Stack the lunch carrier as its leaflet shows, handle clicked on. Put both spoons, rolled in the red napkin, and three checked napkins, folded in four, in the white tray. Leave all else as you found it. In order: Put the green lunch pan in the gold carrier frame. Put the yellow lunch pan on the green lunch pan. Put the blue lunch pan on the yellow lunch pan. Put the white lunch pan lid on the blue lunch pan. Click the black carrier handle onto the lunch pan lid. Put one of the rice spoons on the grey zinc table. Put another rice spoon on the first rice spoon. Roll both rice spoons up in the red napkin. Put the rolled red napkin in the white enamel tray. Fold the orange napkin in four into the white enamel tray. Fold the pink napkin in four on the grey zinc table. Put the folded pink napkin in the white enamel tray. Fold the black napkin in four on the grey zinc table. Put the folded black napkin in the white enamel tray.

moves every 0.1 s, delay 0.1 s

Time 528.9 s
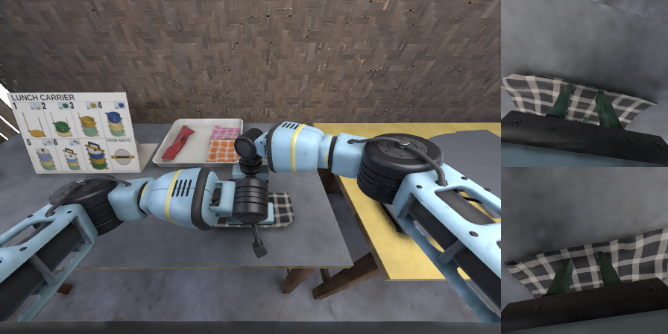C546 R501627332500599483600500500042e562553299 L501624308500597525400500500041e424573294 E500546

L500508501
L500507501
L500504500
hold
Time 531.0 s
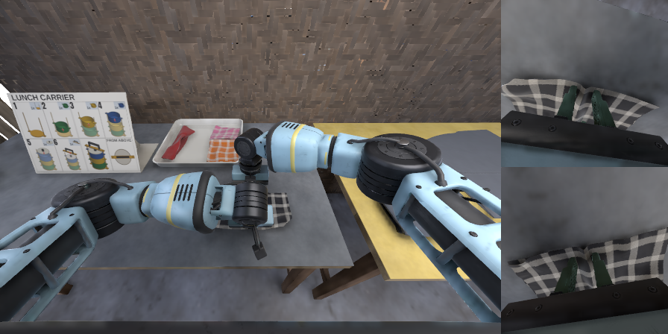C546 R500627332500598483600500500027e562553299 L501627308500597526400500500027e424575293 E500546

R501503500500500500495 L499503500500500500494
hold
L500503500
hold
R500503500499500500496 L500503500499500501496
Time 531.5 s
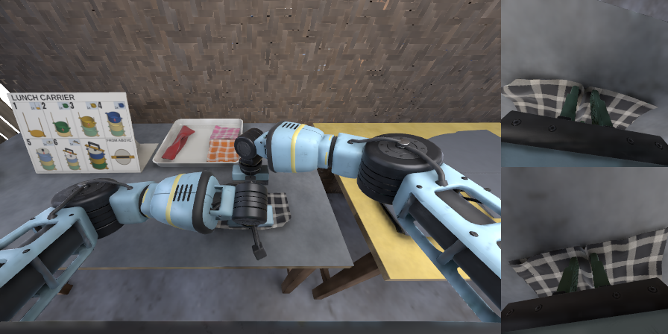C546 R501627332500599483600500500022e562553299 L501627308500597526400500500021e423575293 E500546

hold
R500503499500500500500 L500503500500500500500
hold
R500503500500500500494 L499503500500500500495
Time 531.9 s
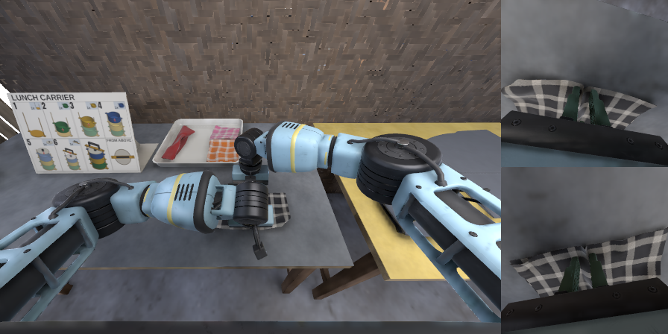C546 R501627332500599483600500500018e562553299 L501627308500597526400500500017e424575293 E500546

hold
hold
hold
R501503500500500500497 L500503500499500500497
R501503500500500500497 L500503500499500500497
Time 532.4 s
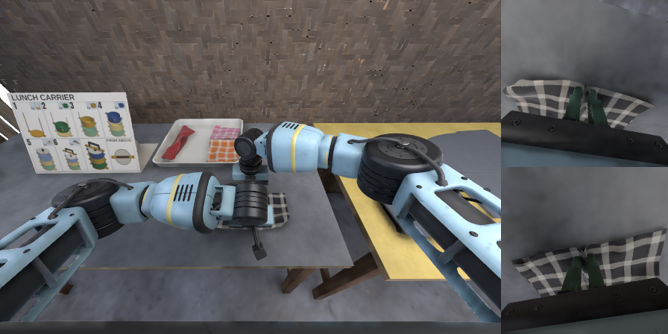C546 R500627332500599483600500500012e562554299 L501627308500596526400500500012e424575293 E500546

hold
L499503500
R500503500499500500497 L499503500500500500497
L499503500500500500497
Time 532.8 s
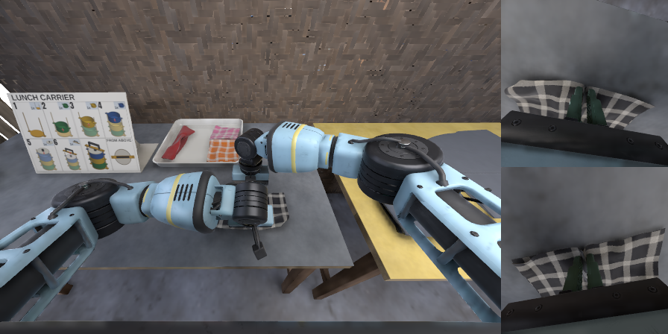C546 R501627332500599483600500500004e562554299 L501627308501597526400501500004e423575293 E500546

R500503500500500500503
hold
R500503500500500499495 L500503500500500501495
hold
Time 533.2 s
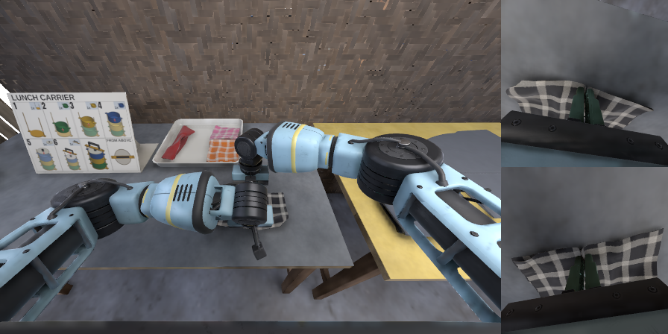C546 R501627332500599483600500500003e562554299 L501627308500596526400500500002e423575293 E500546

hold
L499503500499500500500
hold
hold
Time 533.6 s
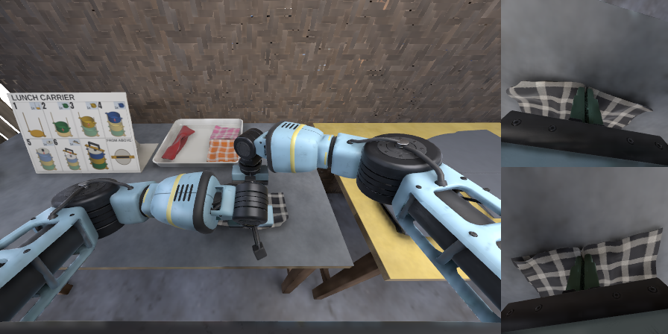C546 R500627332500599483600500500003e562554299 L501627308500597526400500500002e423575293 E500546

R500501500 L500501500
R501498500 L500498500
R501495500 L500495500
R500493500 L500494500
R500493500 L500494499
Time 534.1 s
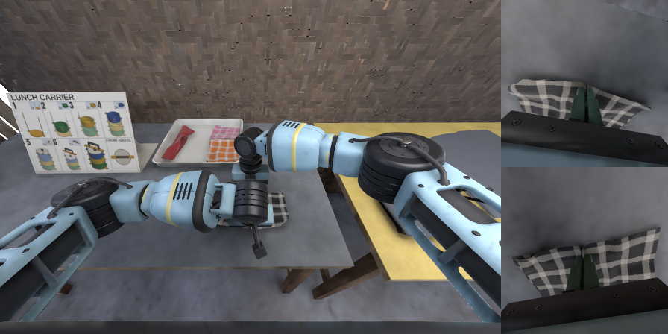C546 R501626332500598483600500500003e563553299 L501625308500597526400500500002e424574293 E500546

R500493500 L500493500
R500490501 L500490500
R500487501e501490501 L500486500
R500485500e502488501 L500485500e500490504
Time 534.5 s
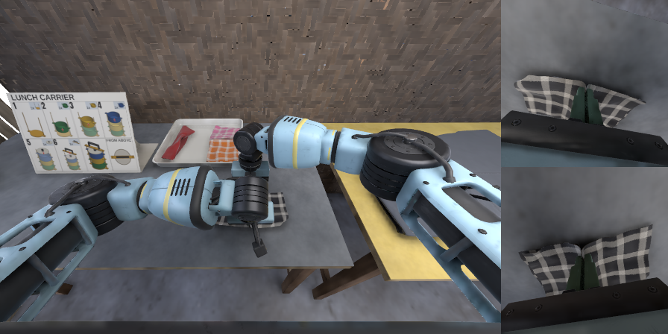C546 R501621332500598483600500500003e563550299 L501621307500597526400500500002e424572294 E500546

R500484500 L500485500
R500484500 L500484500
R500486500 L500486500
R500491500 L500492500
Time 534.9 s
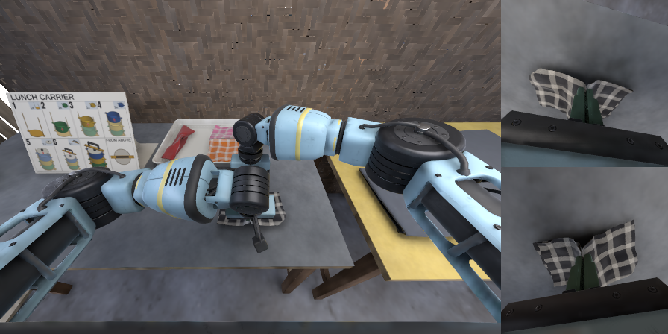C546 R501614332500599483600500500003e564546299 L501614308500597526400500500002e424568295 E500546

hold
hold
L500500500
R500499500 L500498500
R500492501 L500491500
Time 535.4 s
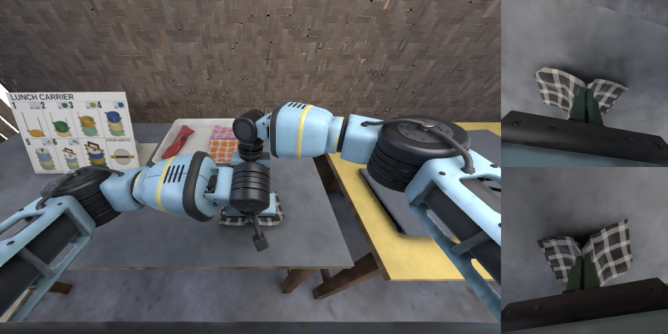C546 R501613332500598483600500500003e564545299 L501613308500597526400500500002e424568295 E500546

R500484501 L500484501
R500481501 L500481501
R500481501 L500481500499500500500e500481504
R500480501 L500480500e499474505
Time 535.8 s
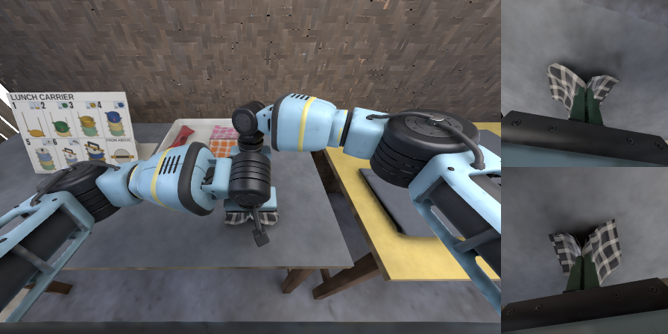C546 R501606332500598483600500500003e564542299 L501606308500597525400500500002e424563297 E500546

R500480501 L500480501499500500500e500478504
R500481501 L499481500e500485503
R500480501 L500480501e500481503
R500480501 L500480501e500476503
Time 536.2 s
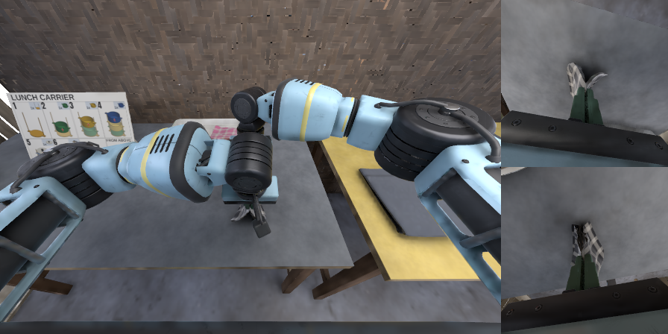C546 R501598333500598483600500500003e564537299 L501598308500597525400500500002e424554298 E500546

R500481502500501501500 L499481501499501500500e499479501
R500487503500506501500 L495487505499506501500
R501491505499512502500 L492491509499512502500
R501496505499514502500 L490495510499514502500
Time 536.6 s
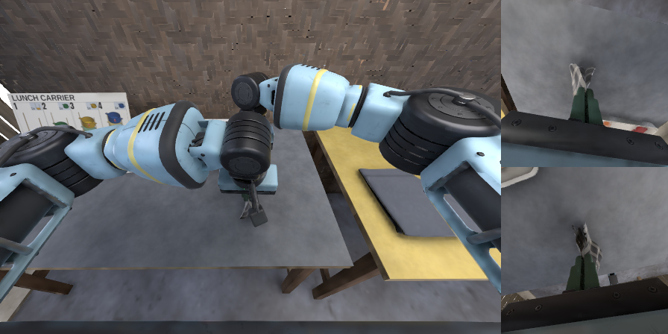C546 R501592334497598482600501491003e565535299 L499592311501597523400498509002e422549298 E500546

R502495506499515503500 L490494511500515502500
R501494506500515503500e508494499 L489494511500515503500
R501494506500515502500e507496499 L489494511500515503500
R501494505499515502500e507498499 L490494510500515502500
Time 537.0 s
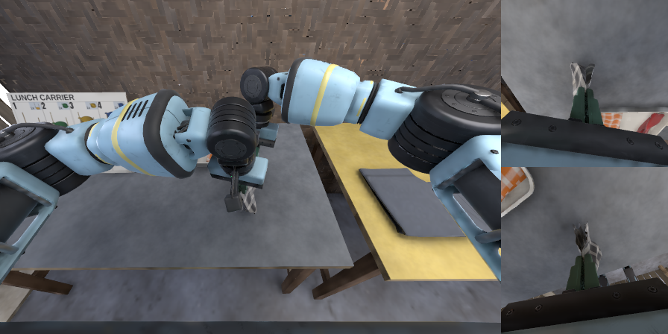C546 R501589337490598483595505469003e568533298 L494589315502597523405495531002e417547297 E500546

R502494506499515503500e507498500 L490494511500515502500
R502494506500515503500 L490495511499514503500
R501495506500515502500 L489495510499514503500
R501494506499515502500 L489494510500515502500
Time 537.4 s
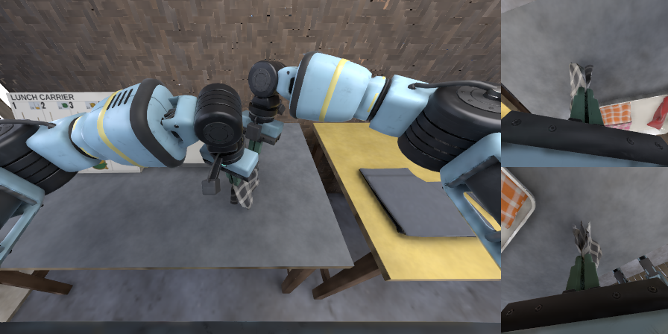C546 R502587339483597486585508449003e572533298 L490587319504598521414492551002e413545296 E500546

R501494506499515503500 L489494511500515502500
R502494506500515503500 L490494511500515503500
R502495506500515502500 L490494511500515503500e492493497
R498496506501514503500 L489496513501515503500
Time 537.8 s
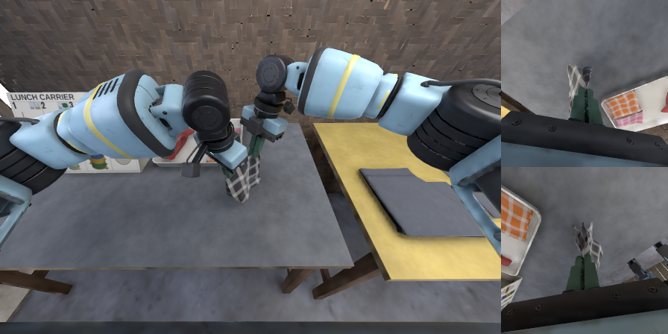C546 R503584342476597490571510431003e575532297 L485584324505598520428489569002e409543295 E500546

R494497505502514503500e506495498 L488498515502514504500
R493498505503515503500e506494498 L487499516502514504500
R493498505504515503500e506494498 L488498517503514504500
R493499505503515503500 L488498517503514504500
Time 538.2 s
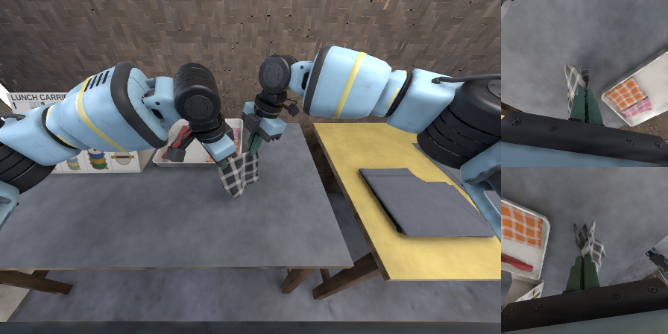C546 R500583344471596500554516418003e577530297 L480583331504597522445484582002e406542294 E500546

R493499505503515503500 L489498516503515504500
R493498505503515503500 L488498516503515503500
R493498505504514503500 L488498516503514503500
R493498505503514503500 L488498517503514504500
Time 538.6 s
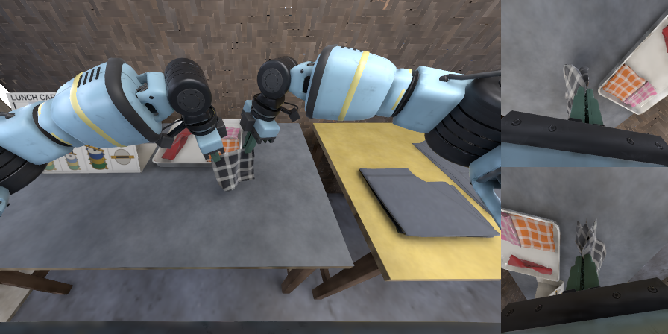C546 R497583346468594511535523409003e579529296 L475583338504597525465478591002e404542293 E500546

R494498505503515503500 L489498517504515504500
R494498505503515503500e499491498 L489499517503514504500
R494499505504515502500 L488499516503514504500
R494498505504515502500 L488498516503514504500
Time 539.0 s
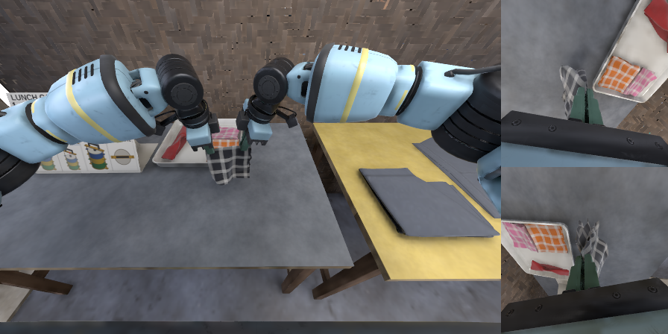C546 R494582348468592523513528405003e578526296 L471582345504596529487472595002e402541292 E500546

R494499504503513503500 L489498516503514503500
R497499503502508502500 L492499510502508502500
hold
L498501500500500501500
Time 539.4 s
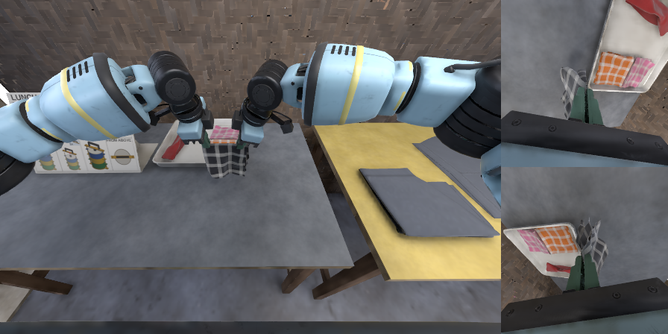C546 R492581350468590530500531405003e577524296 L468581350506595531500469595002e401541291 E500546

hold
hold
L498501500500499501500
hold
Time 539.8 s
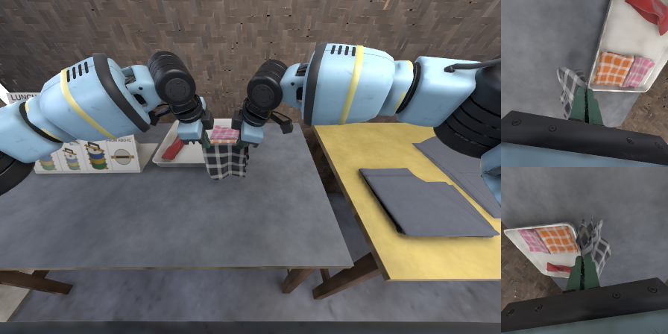C546 R492581350468590530500531405003e577524296 L468581350506595531501469595002e401541291 E500546

hold
hold
hold
hold
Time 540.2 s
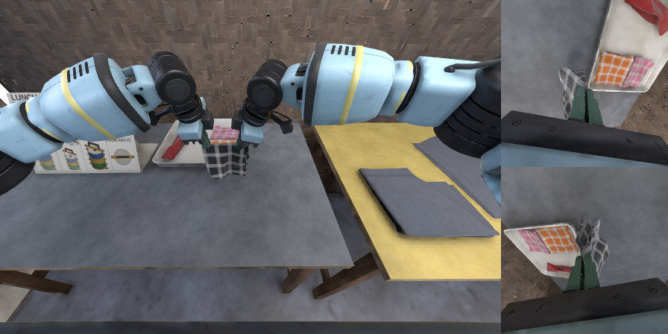C546 R492581350468590530500531405003e577524296 L468581350506595531501469595002e401541291 E500546

hold
hold
hold
hold
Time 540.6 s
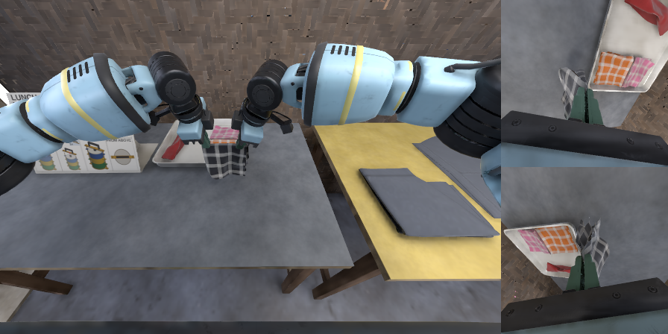C546 R492581350468590530500531405003e577524296 L468581350506595531501469595002e401541291 E500546

hold
hold
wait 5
B502501500
B510505500
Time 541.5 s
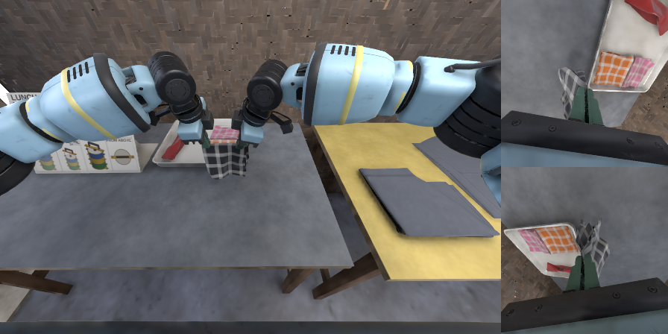C546 R492581350468590530500531405003e577524296 L468581350506595531501469595002e401541291 E500546

R502500501 B522512500
B534518500
B544523500
B551527500
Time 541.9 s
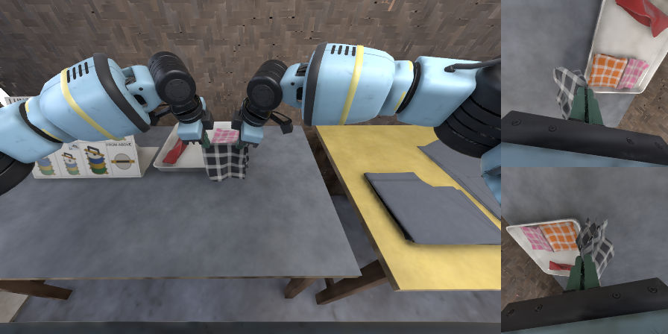C546 R492581350468590530500532405003e575524299 L468581350506595531501469595002e399541294 E500546

L498501501 B554529500
B555529500
B553528501
B548525501
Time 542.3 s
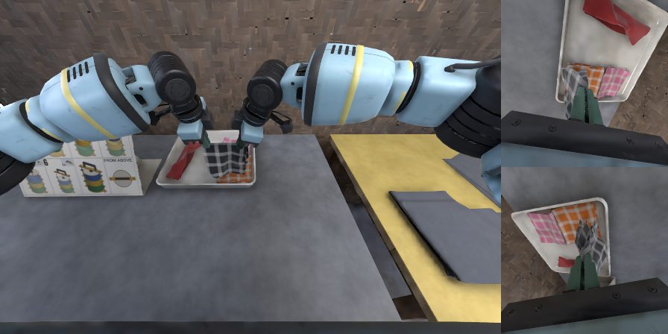C546 R492581349468590530500531405003e576524298 L468581350506595531501469595002e399541294 E500546

B541521500
B531516500
B519510500
hold
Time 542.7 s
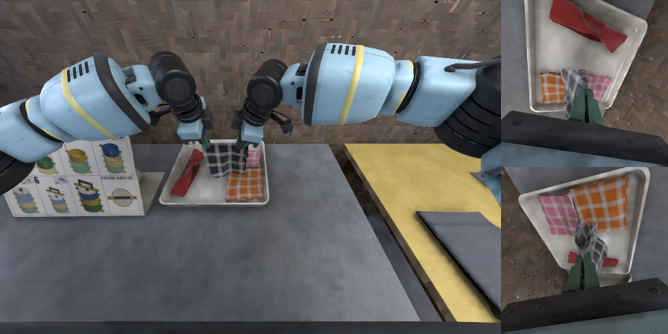C546 R492582349468590529500531405003e577524295 L468582349506595531501469595002e401541291 E500546

hold
hold
hold
hold
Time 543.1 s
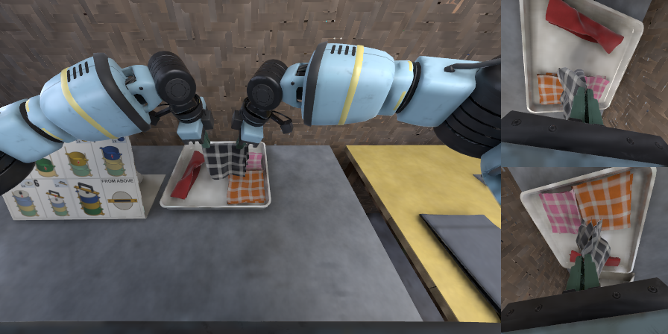C546 R492581350468590530500531405003e577524296 L468581350506595531501469595002e400541292 E500546

hold
hold
R500500499500500500500 L500499499500500500500
R500500500 L500500500
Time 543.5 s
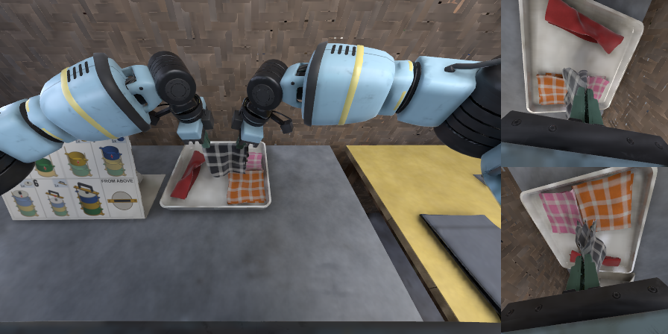C546 R492581350468590530500531405003e577524296 L468581350506595531501469595002e401541291 E500546

hold
R501500501 L499501501
R497500507501500500500 L496501507501500501500
R492501515502500500500 L491502515502499501500
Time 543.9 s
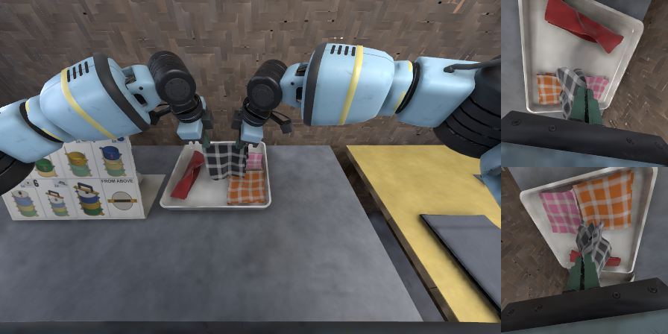C546 R492581350468590530500531405003e576525296 L468581350506595531501469595002e401541291 E500546

R490502520503500500500 L488503519503499501500
R489503521503500499500 L488503521503500501500
R490502521503501499500 L488502521503500501500
R490501521503501500500 L488501520503499501500
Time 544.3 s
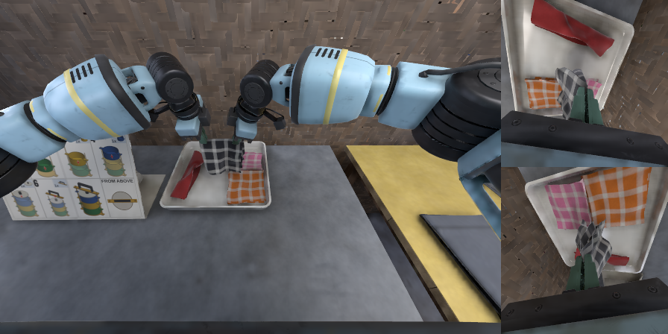C546 R487582358469589533500535406003e568528297 L463582358505594534501465594002e401542292 E500546

R490502521503500500500 L488501520504499501500
R490503520503500500500 L488502520504500501500
R490502520503501500500e477505501 L488503520503500501500
R490502520503501499500e476506499 L488503520503499501500
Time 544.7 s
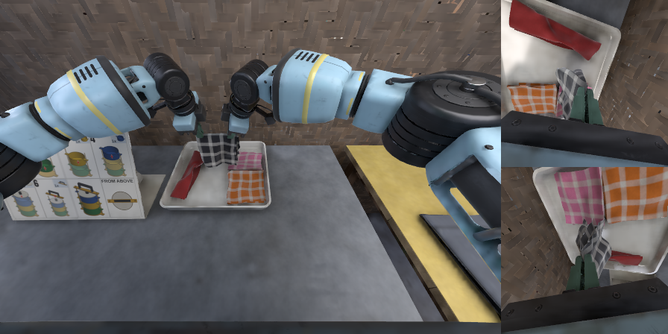C546 R483583366469588536500538407003e561531298 L459583366504592538501462592002e402543292 E500546

R493504518503500499500e478507500 L490504517
R496507514502500500500 L493507513502500500500
R498509512 L496509511
R498509511 L496509511
